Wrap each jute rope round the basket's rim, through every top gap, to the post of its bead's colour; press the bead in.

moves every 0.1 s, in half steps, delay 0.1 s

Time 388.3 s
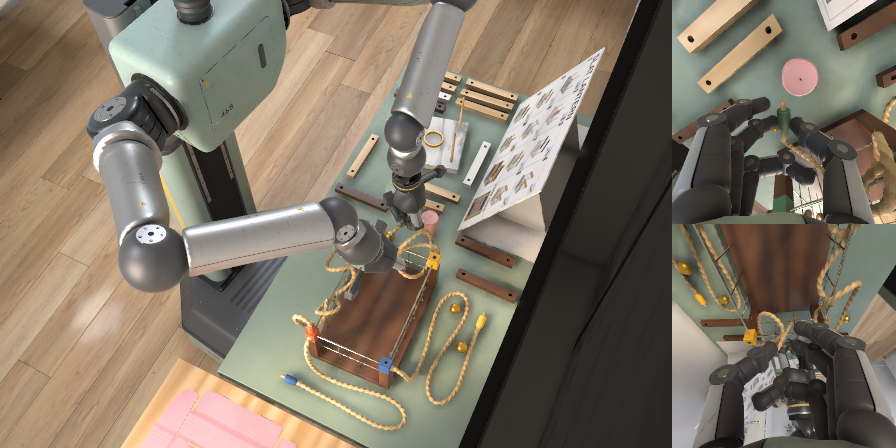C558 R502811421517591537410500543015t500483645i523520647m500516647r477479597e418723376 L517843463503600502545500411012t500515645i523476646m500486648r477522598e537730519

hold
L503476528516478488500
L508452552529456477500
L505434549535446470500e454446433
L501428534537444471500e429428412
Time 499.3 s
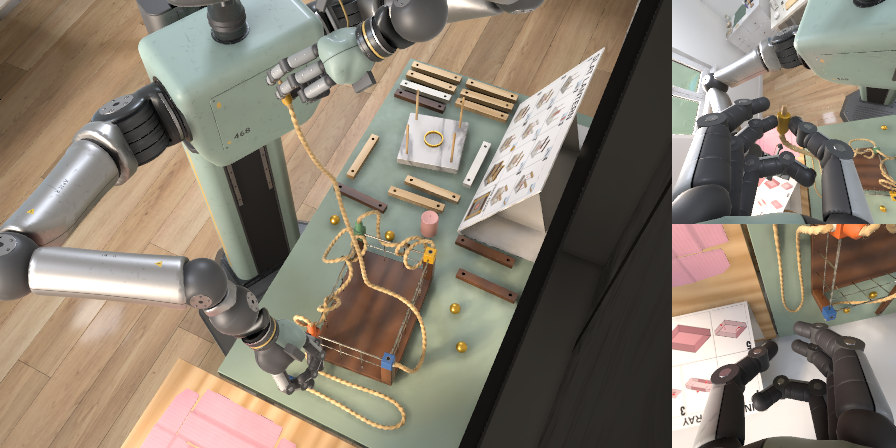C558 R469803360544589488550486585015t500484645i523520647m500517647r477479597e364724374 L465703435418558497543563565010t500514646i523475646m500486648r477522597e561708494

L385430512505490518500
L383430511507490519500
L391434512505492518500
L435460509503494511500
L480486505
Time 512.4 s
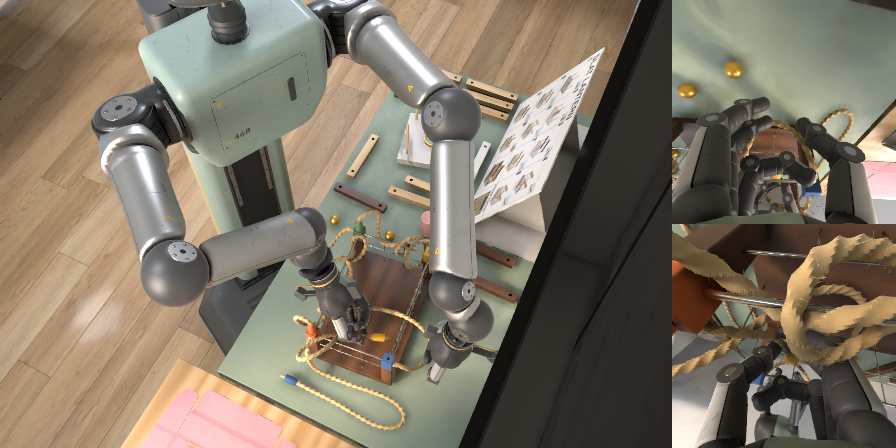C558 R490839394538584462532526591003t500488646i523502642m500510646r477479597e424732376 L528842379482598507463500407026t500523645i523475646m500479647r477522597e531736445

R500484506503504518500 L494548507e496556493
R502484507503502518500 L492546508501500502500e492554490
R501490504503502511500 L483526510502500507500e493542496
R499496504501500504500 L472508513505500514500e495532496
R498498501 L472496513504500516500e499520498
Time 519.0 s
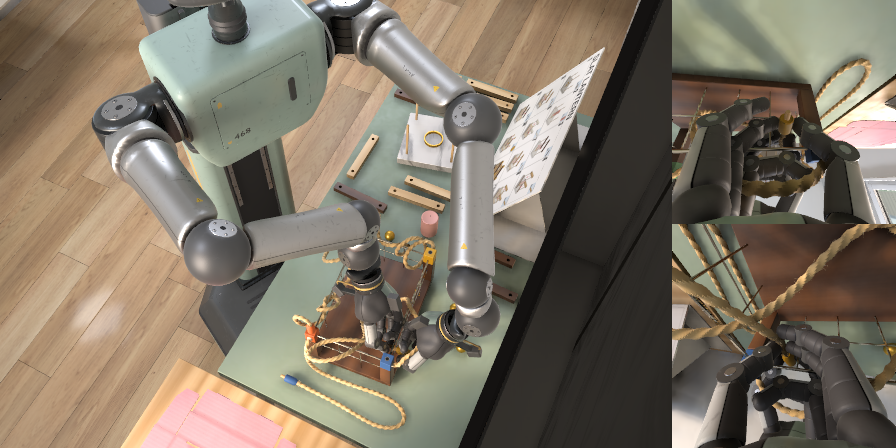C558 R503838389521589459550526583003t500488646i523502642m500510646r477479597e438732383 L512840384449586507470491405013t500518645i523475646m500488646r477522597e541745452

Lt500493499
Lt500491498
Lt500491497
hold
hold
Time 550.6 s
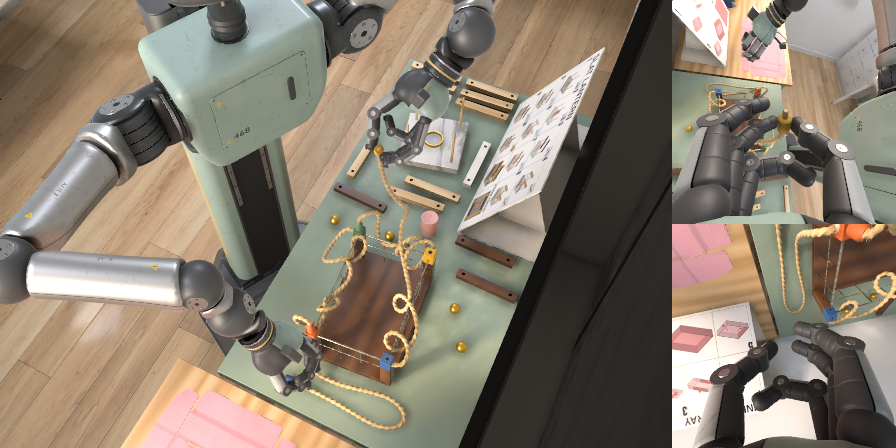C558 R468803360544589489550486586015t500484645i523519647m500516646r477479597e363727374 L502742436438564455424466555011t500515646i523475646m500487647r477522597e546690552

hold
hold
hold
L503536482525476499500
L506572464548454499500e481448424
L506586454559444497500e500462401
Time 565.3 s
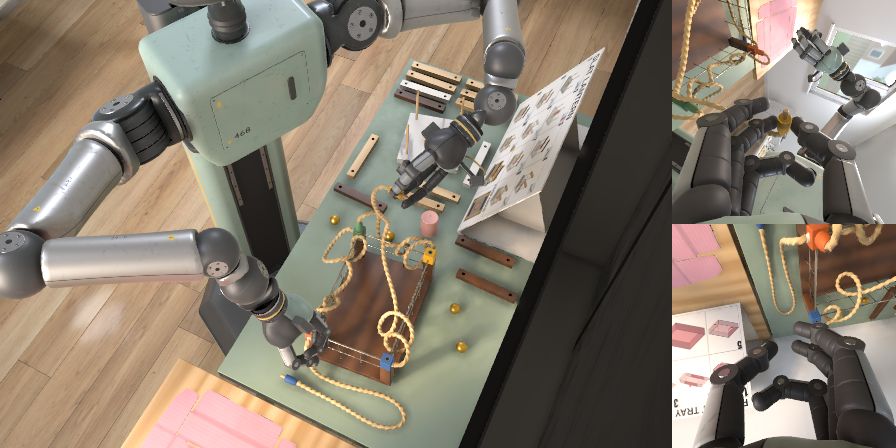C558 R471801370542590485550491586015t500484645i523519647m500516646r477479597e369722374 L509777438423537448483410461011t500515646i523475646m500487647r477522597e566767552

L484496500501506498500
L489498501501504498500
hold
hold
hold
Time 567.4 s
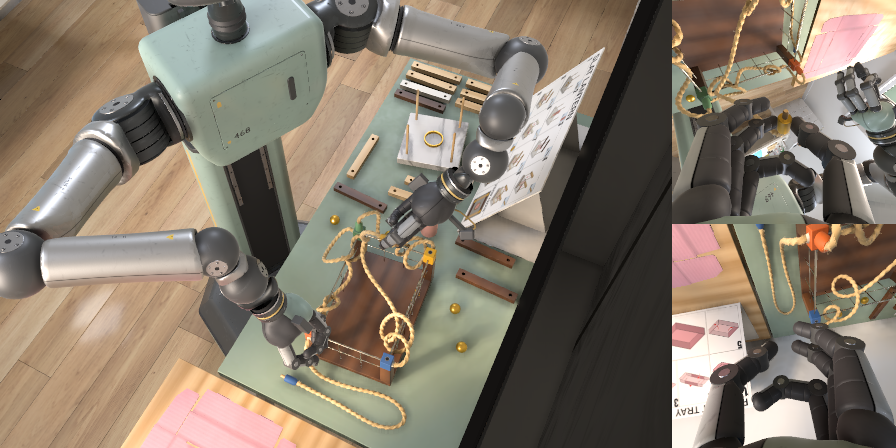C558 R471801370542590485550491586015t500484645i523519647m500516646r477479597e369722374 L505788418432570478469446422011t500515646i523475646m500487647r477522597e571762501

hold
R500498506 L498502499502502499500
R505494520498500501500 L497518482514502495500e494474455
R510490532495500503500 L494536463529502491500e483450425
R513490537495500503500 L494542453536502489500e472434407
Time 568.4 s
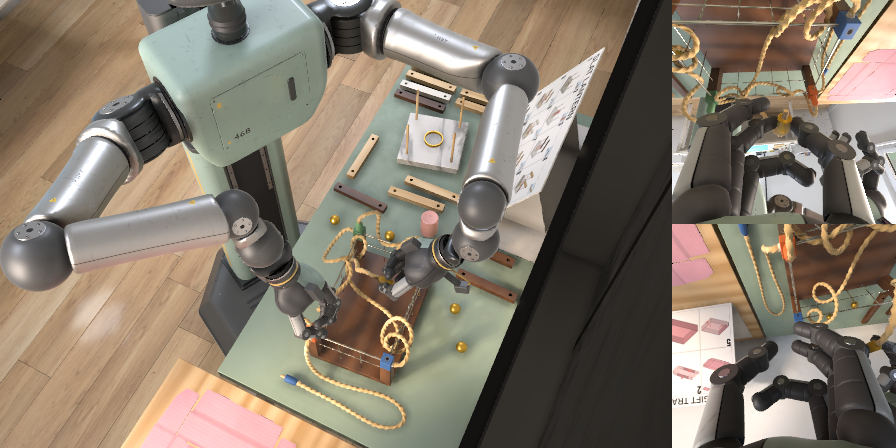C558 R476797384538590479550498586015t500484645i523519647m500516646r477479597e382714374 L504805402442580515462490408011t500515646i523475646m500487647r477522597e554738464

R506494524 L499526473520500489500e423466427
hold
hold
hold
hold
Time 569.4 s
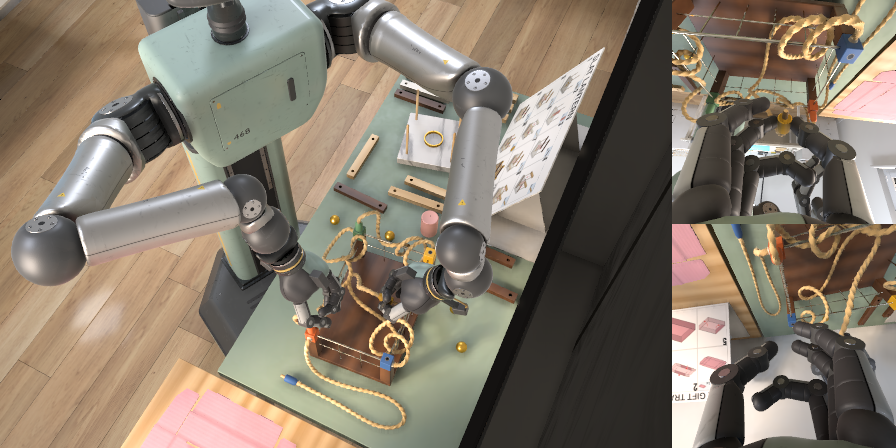C558 R477797386538590478550500586015t500484645i523519647m500516646r477479597e385712375 L504808398446581522462500408011t500515646i523475646m500487647r477522597e545733456

hold
hold
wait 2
R499498502
R504500509
R526508542500494500500
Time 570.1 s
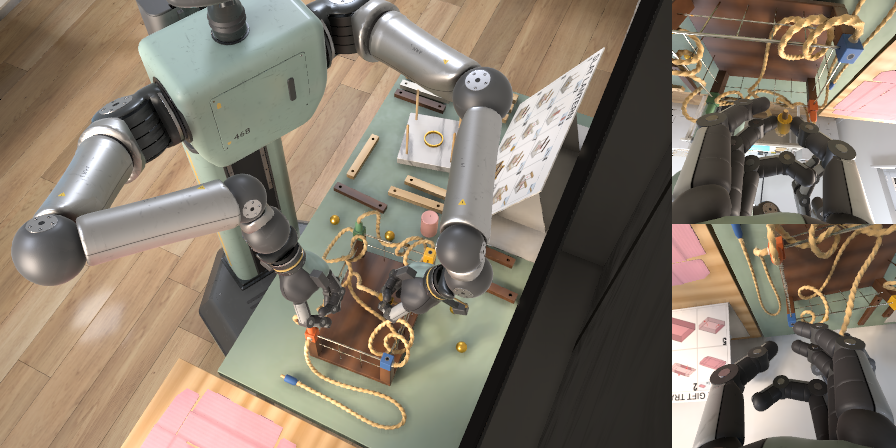C558 R477797387538590478550500586015t500484645i523519647m500516646r477479597e385712374 L504808398446581522462500408011t500515646i523475646m500487647r477522597e545733456

R549518578500486500500e582492504 L499500504
R563526582500486500500e599496509
R564530563500490500500e593506509
R552530531500494500500
R538526504
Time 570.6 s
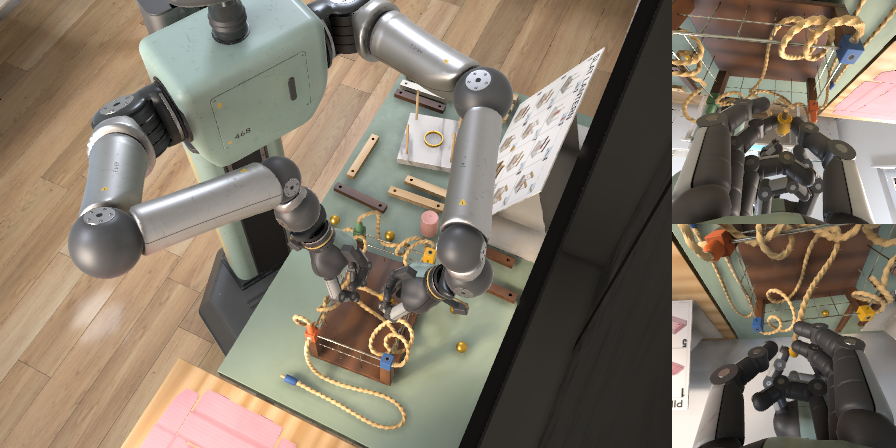C558 R491803402539590482542500591015t500484645i523519647m500516646r477479597e404711376 L504808398446581522462500408011t500515646i523475646m500487647r477522597e545734456

R519516497
hold
R498498501
hold
hold
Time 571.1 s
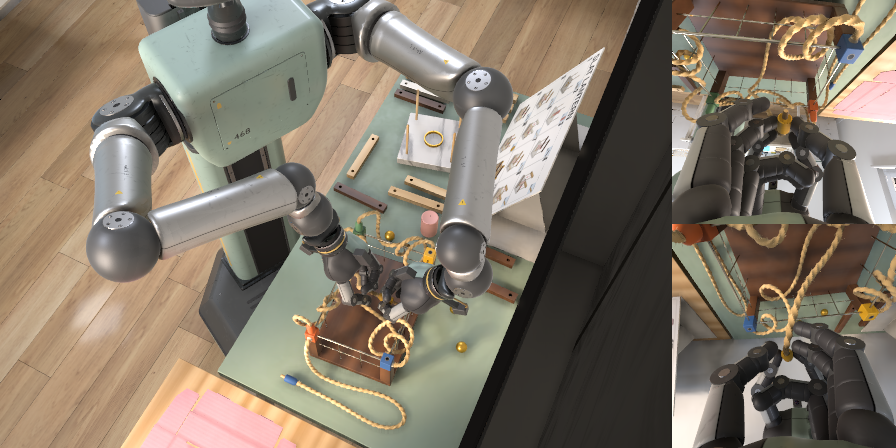C558 R495806402540590482542500591015t500484645i523519647m500516646r477479597e410714376 L504808398446581522462500408011t500515646i523475646m500487647r477522597e545734456

hold
hold
Rt500507500i500484496m500488498
hold
Rt500506500i500485496
Ri500491498
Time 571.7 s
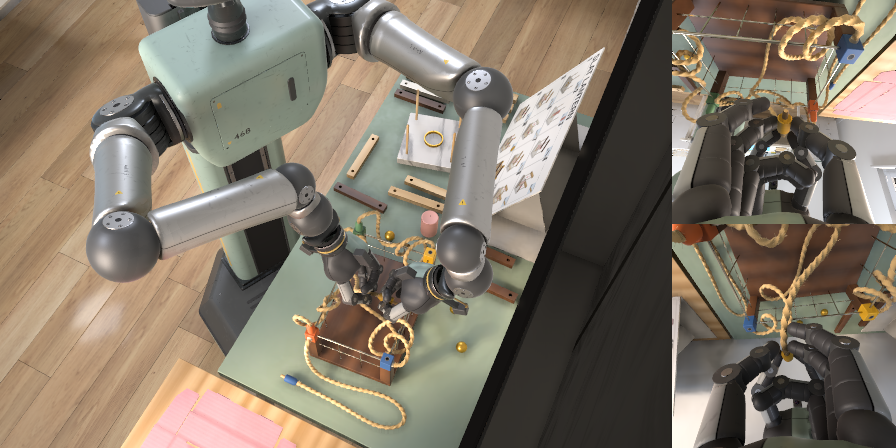C558 R495806402540590482542500591003t500488645i523507644m500509646r477479597e410714376 L504808398446581522462500408011t500515646i523475646m500487647r477522597e545734456

Ri500495498
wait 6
R499498504
hold
hold
R499498502
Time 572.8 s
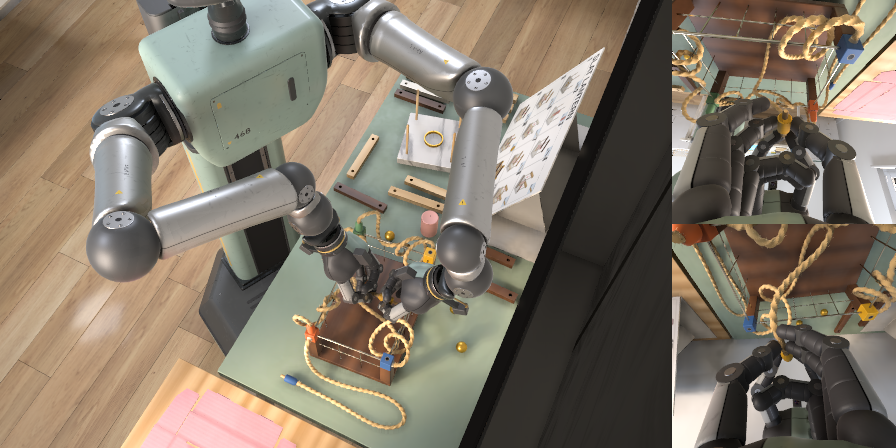C558 R495806402540590482542500591003t500488646i523501642m500509646r477479597e410714376 L504808398446581522462500408011t500515646i523475646m500487647r477522597e545734456

hold
Lt500510500m500494500
Lt500509499m500495499
Lt500507498m500495499
Lt500507499m500494500
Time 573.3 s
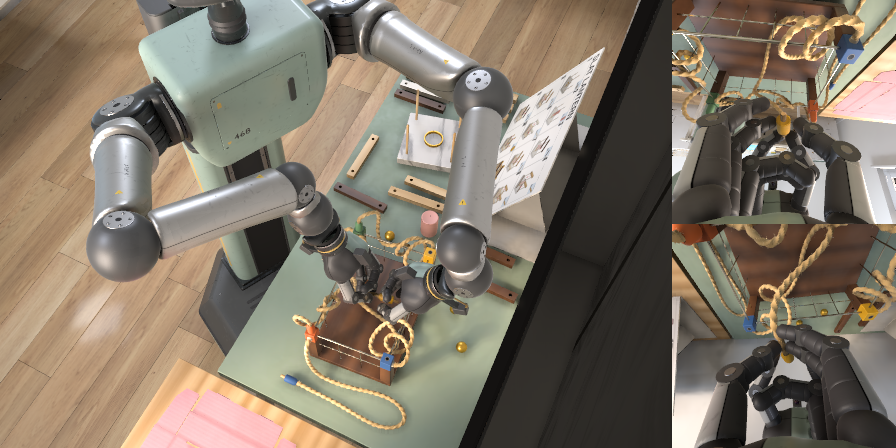C558 R495806402540590482542500591003t500488646i523501642m500509646r477479597e410714376 L504808398446581522462500408021t500521645i523475646m500483647r477522597e545734456

Lt500502500m500496500
Lt500500501
hold
hold
Lt500499500
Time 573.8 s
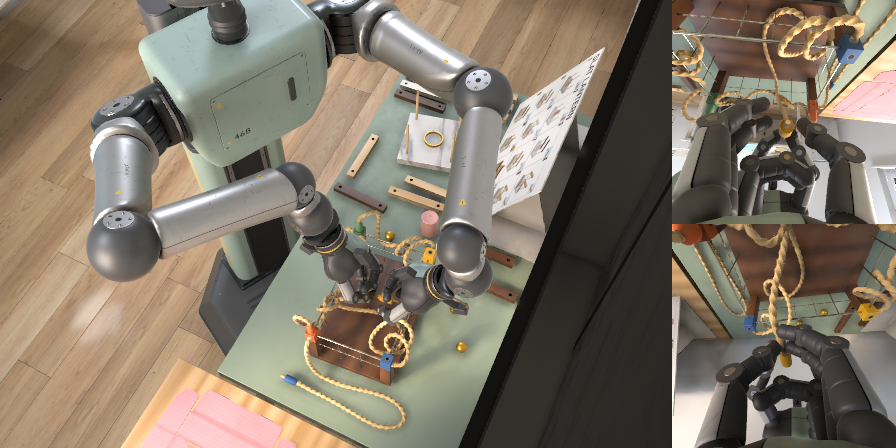C558 R495806402540590482542500591003t500488646i523501642m500509646r477479597e410714376 L504808398446581522462500408027t500524645i523475646m500479647r477522597e545734456

hold
hold
hold
hold
L499498504
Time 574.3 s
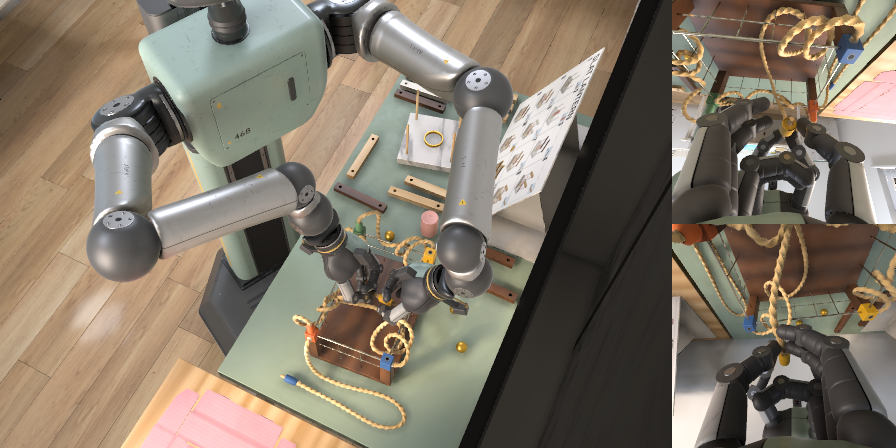C558 R495806402540590482542500591003t500488646i523501642m500509646r477479597e410714376 L504808398446581522462500408027t500523645i523475646m500479647r477522597e545734456

hold
hold
R493508511 L529494491499500496500e477476485
R488522522500498500500 L560494479496500491500e464456480
R494550536499496502500 L570520472490500476500e474462489
R506576545499494504500 L567556477485500465500e492486498
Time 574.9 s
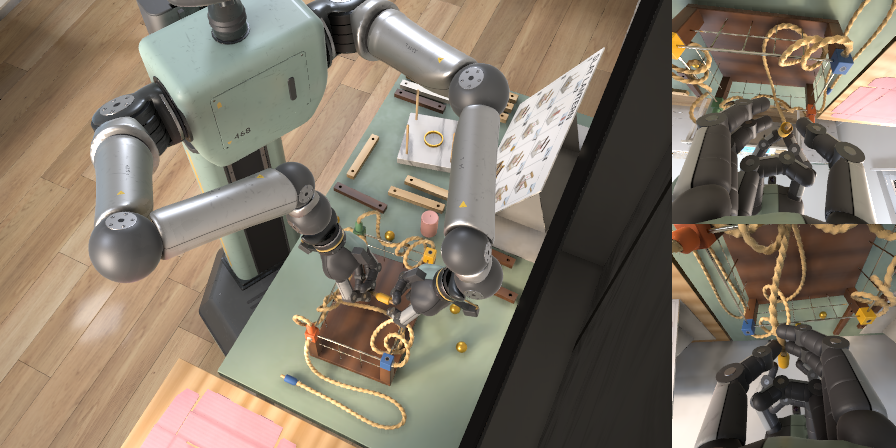C558 R494809404540590483541500591003t500488646i523501642m500509646r477479597e411715376 L511808396448583521462500407027t500523645i523475646m500479647r477522597e542729454

R511586542498494506500 L555576488486500467500
R512580530499496504500 L541578501490500476500
R510576517501496504500 L525582515494500486500
R505566504501496502500e518546497 L508576525
R497546489 L500554523
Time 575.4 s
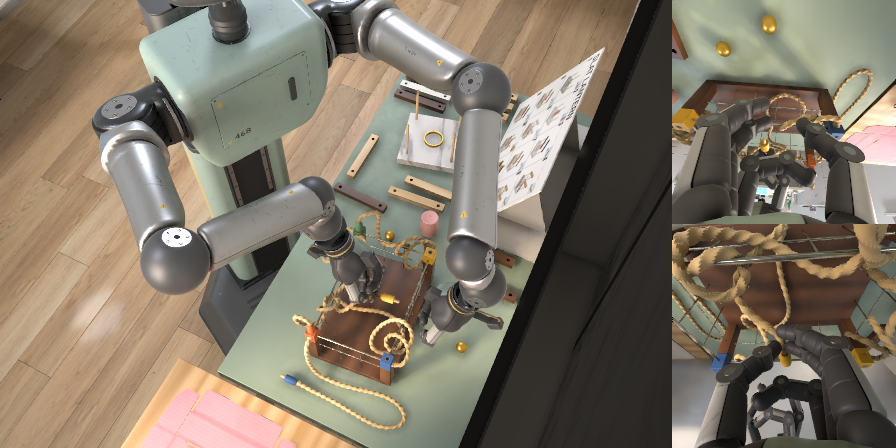C558 R496830412537592484537502593003t500488646i523501641m500509646r477479597e425728377 L525827393469594513462500408027t500523645i523475646m500479647r477522597e544731456

R490524476500498500500 L498528514
R484510467 L498510506
R483502464
R488500476
hold
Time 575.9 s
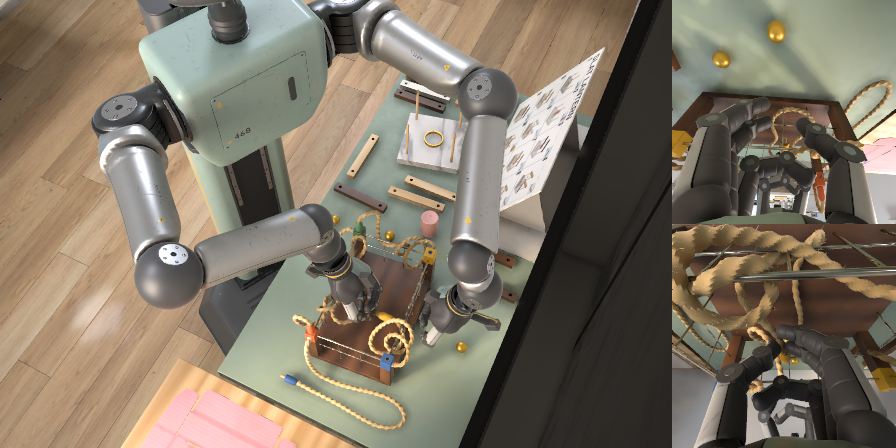C558 R494837406536592485535501594003t500488646i523501641m500509646r477479597e420733374 L525835396470595512462500408027t500523645i523475646m500479647r477522597e547736457

hold
R499498504
hold
hold
hold
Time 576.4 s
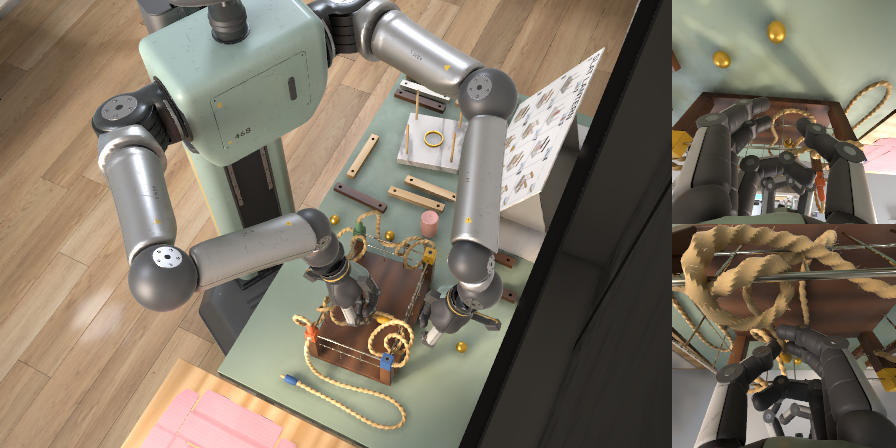C558 R494837405536592485535501594003t500488646i523501641m500509646r477479597e419733373 L525835396470595512462500408027t500523645i523475646m500479647r477522597e547736457

hold
hold
R511484491504506509500 L482512503502490507500
R522472481507510519500 L468526504505482512500
R539486480505508512500 L471520494503488511500
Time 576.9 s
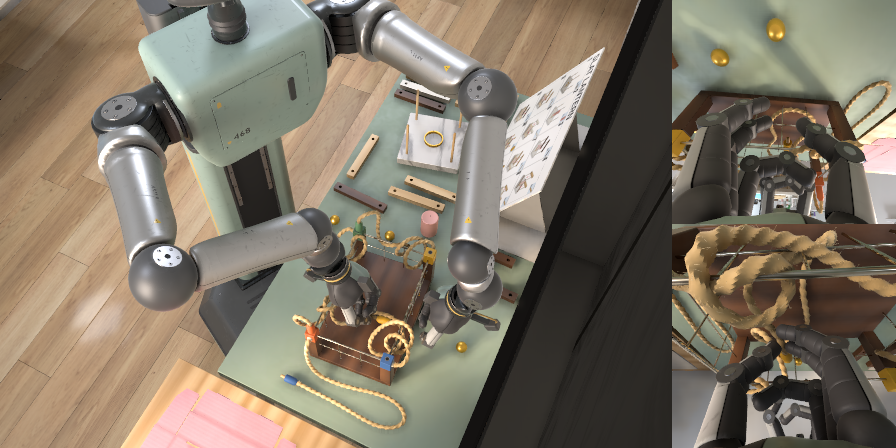C558 R494836404534593486537501593003t500488646i523501641m500509646r477479597e420732374 L523836396468594512464500407027t500523645i523475646m500479647r477522597e548737458

R548508484500502500500 L480506482502496509500
R548516484497500495500 L485498486502500507500
R542512483498500493500e523514508 L488498497503500505500
R524506490
R509500498499500498500 L497498503
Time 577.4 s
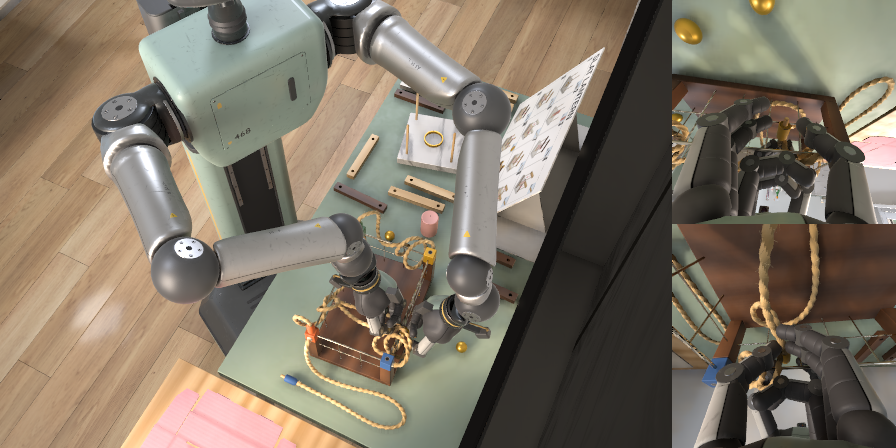C558 R506837398531594486540501592003t500488646i523501641m500509646r477479597e427733377 L518839393460591513470500405027t500523645i523475646m500479647r477522597e545742455

hold
hold
hold
Lt500493500m500505501
Lm500507500
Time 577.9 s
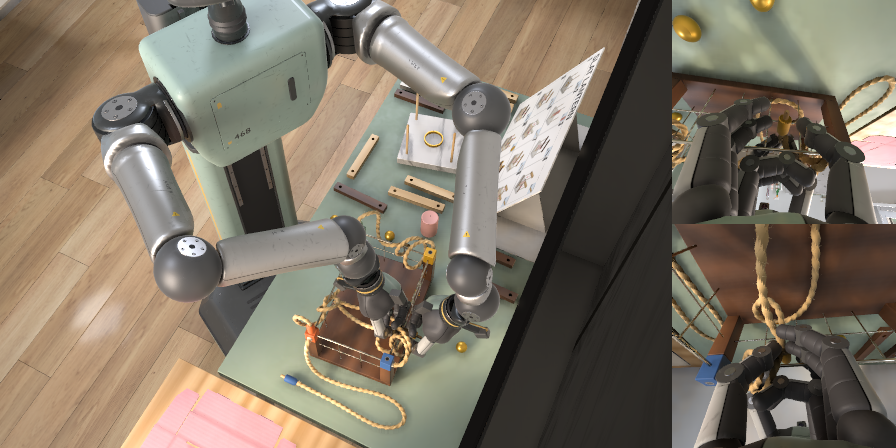C558 R507837398532594485540501592003t500488646i523501641m500509646r477479597e428733377 L518839393459590513470500405027t500523645i523475646m500479647r477522597e545742455

hold
Lm500508498
Lm500508498
Lm500508498
Lt500498499m500508498
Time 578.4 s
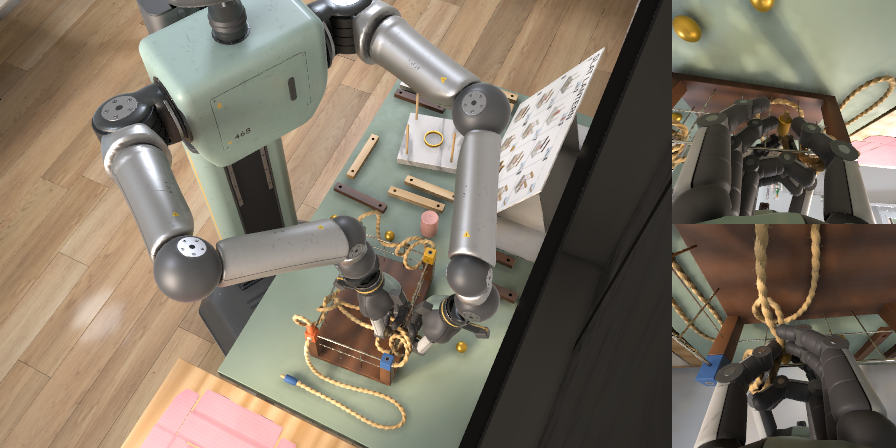C558 R507837398532594485540501592003t500488646i523501641m500509646r477479597e428733377 L518839393459590513470500405013t500517645i523475646m500487646r477522597e545742455

Lt500496498m500509497
Lt500495498
Lt500493497
Lt500491497
Lt500490497
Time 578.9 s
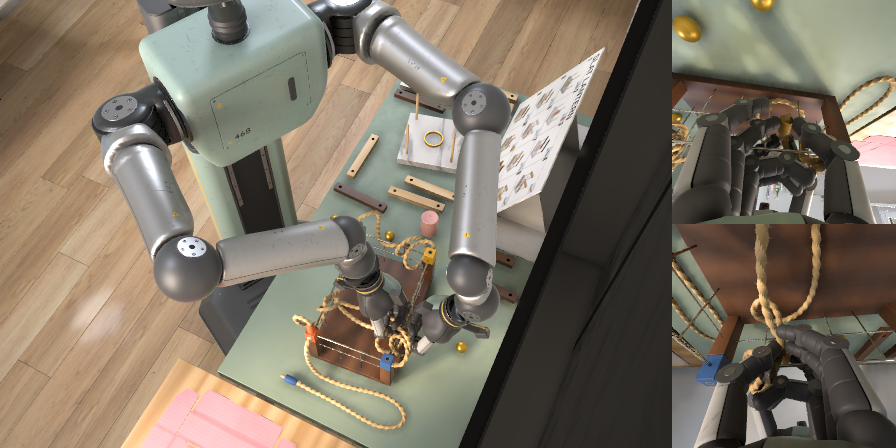C558 R507837398532594485540501592003t500488646i523501641m500509646r477479597e428733377 L518839393459590513470500405011t500518645i523475646m500489646r477522597e545742455

Rt500496499i500510505m500507500
Ri500516504
Ri500515504
Ri500512502
Ri500506501
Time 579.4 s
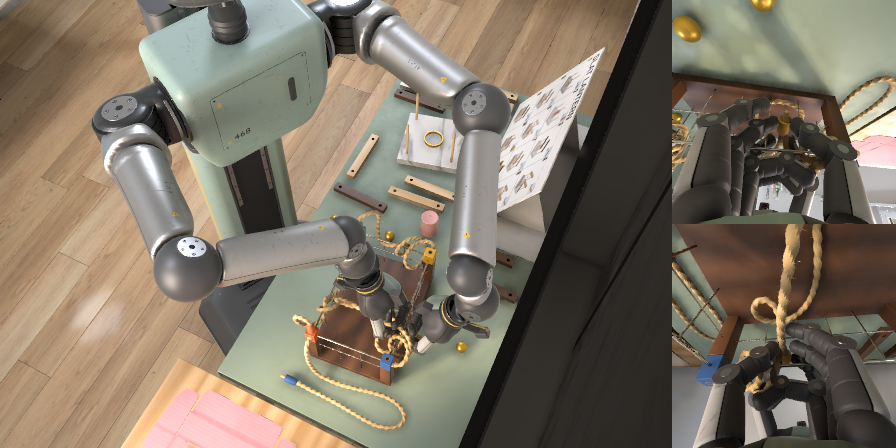C558 R507837398532594485540501592012t500485645i523513646m500515646r477479597e428733377 L518839393459590513470500405011t500515645i523475646m500487647r477522597e545742455

Rt500499500
hold
hold
hold
hold
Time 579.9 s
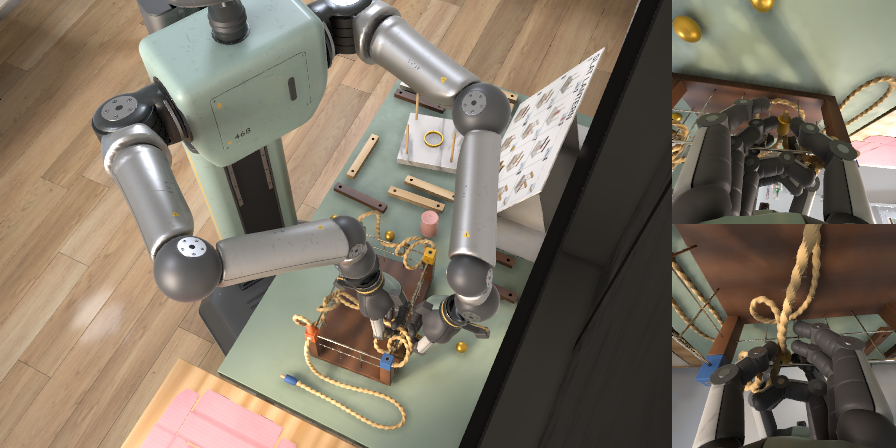C558 R507837398532594485540501592014t500484645i523519647m500516646r477479597e428733377 L518839393459590513470500405011t500515645i523475646m500487647r477522597e545742455

Rt500506500i500484496m500488498
hold
Rt500506500i500485496
Ri500492498m500495499
hold
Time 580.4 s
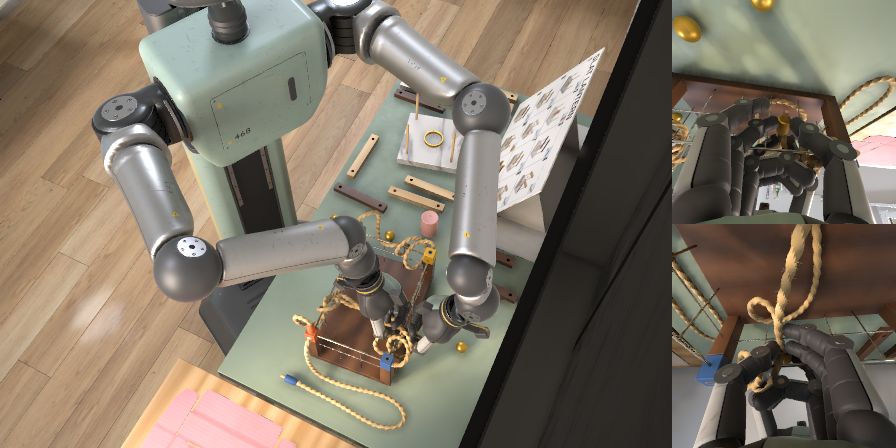C558 R507837398532594485540501592004t500487646i523505643m500509646r477479597e428733377 L518839393460590513470500405011t500515645i523475646m500487647r477522597e545742455

hold
hold
Ri500499499
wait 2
Lt500505500m500501499
Lt500509500m500495500
Lt500509499m500495499
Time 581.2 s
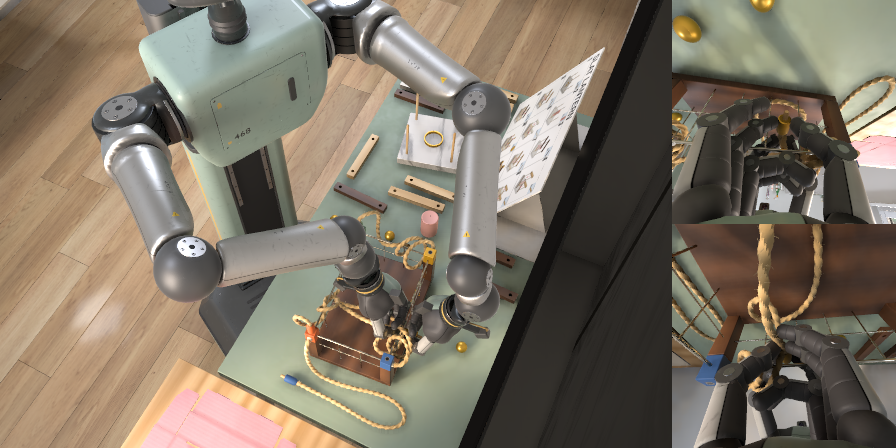C558 R507837398532594485540501592004t500487646i523501642m500509646r477479597e428733377 L518839393460590513470500405015t500518645i523475646m500486647r477522597e545742455

Lt500509499m500495499
Lt500502500m500496500
Lt500498500
Lt500497501m500499501
hold
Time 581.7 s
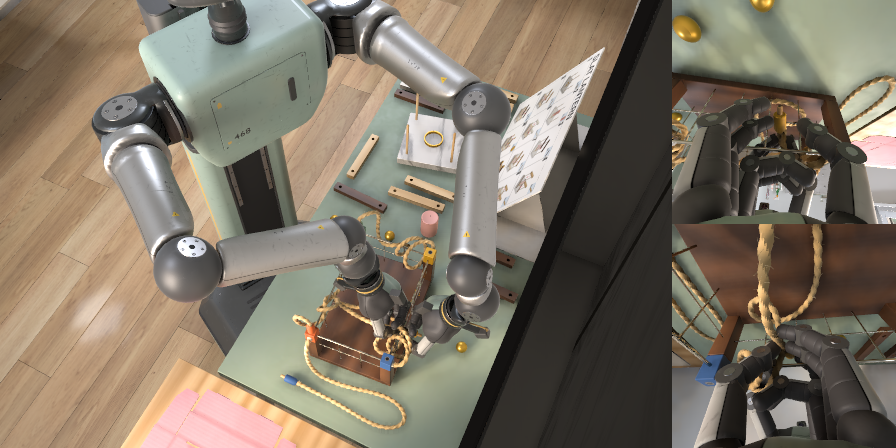C558 R507837398532594485540501592004t500487646i523501642m500509646r477479597e428733377 L518839393459590513470500405025t500523644i523475646m500481646r477522597e545742455

hold
Lt500499500
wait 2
L493508511503502505500
L488516515504504509500
L491512512502502507500
hold
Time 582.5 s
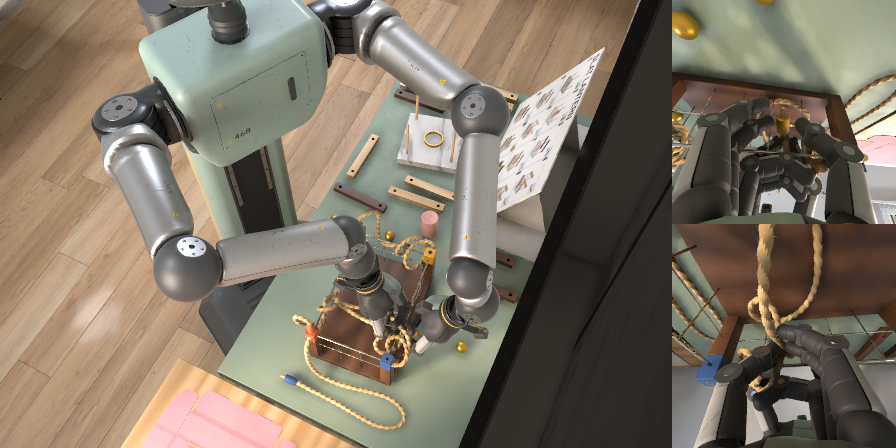C558 R507837398532594485540501592004t500487646i523501642m500509646r477479597e428733377 L517841395456588516468501405024t500522645i523475646m500480647r477522597e545744454

hold
hold
Lt500495500m500508499
hold
Lt500495500m500508499
Lm500508498
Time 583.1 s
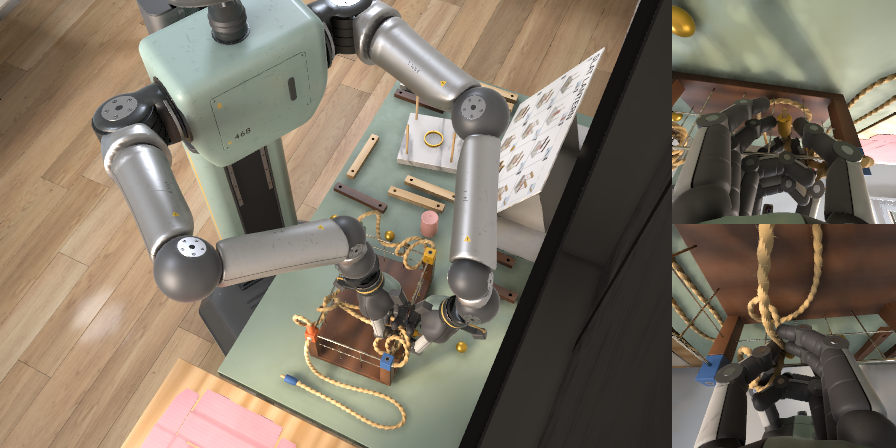C558 R507837398532594485540501592004t500487646i523501642m500509646r477479597e428733377 L517841395456588515468501405016t500519645i523475646m500485646r477522597e545744454

Lt500497500m500508498
Lt500496500
Lt500494499
Lt500492498
Lt500491497
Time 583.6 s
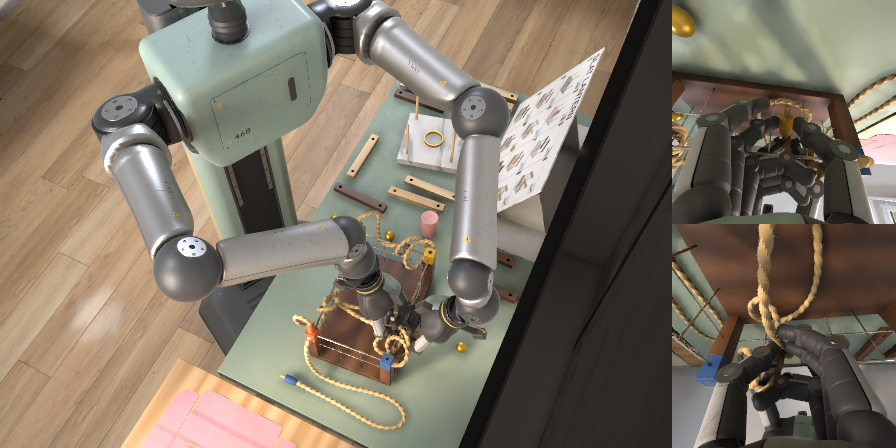C558 R507837398532594485540501592004t500487646i523501642m500509646r477479597e428733377 L517841395456588516468501405012t500518646i523475646m500488647r477522597e545744454

Lt500490496
hold
hold
Rt500496499i500516504m500507500
hold
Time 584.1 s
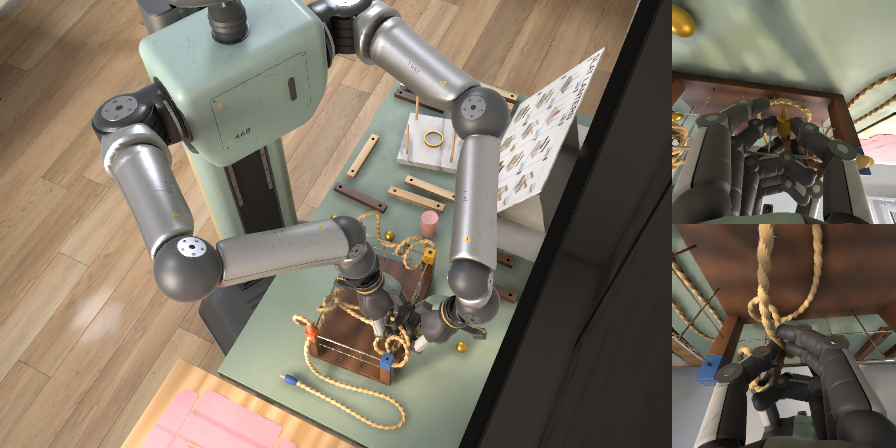C558 R507837398532594485540501592004t500487646i523502642m500509646r477479597e428733377 L517841395456588515468501405011t500515645i523475646m500486647r477522597e545744454

Ri500516504
hold
hold
hold
hold
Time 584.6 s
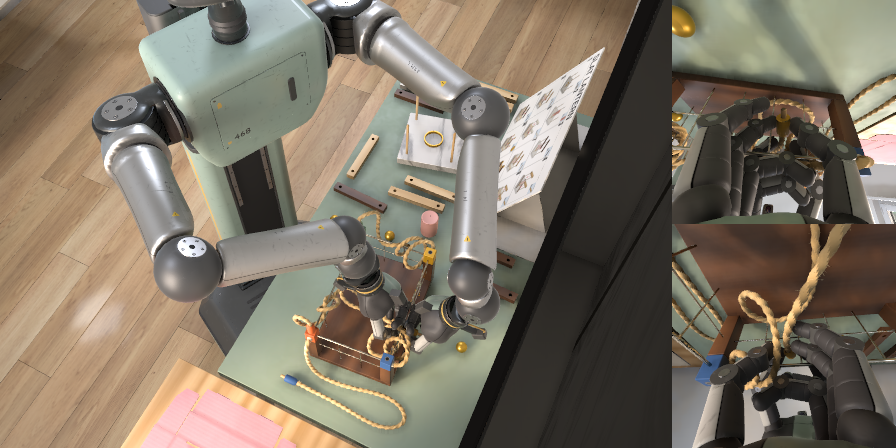C558 R507837398532594485540501592015t500484645i523519646m500516646r477479597e428733377 L517841395456588516468501405011t500514645i523475646m500486647r477522597e545744454

hold
hold
hold
R485482508 L509490498496500493500
R473462515 L521478493494500484500
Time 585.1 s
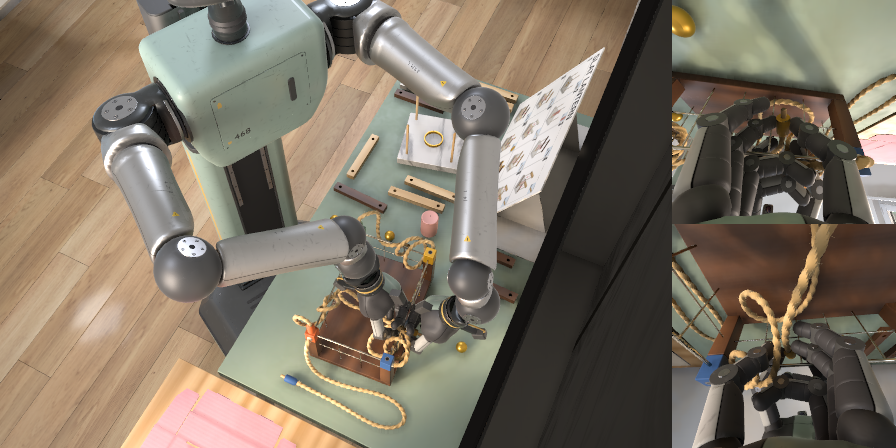C558 R507837398532594485540501592015t500483645i523519646m500516646r477479597e428733377 L517841395456588516468501405011t500514645i523475646m500486647r477522597e545744454

R462442527499498498500 L522458496492500477500
R454430539499498496500 L519442499488500474500
R451426536500500494500e459450497 L516430502485504473500
R450428524500500494500 L513422506481508472500
R447438496500500494500 L506412508470518473500
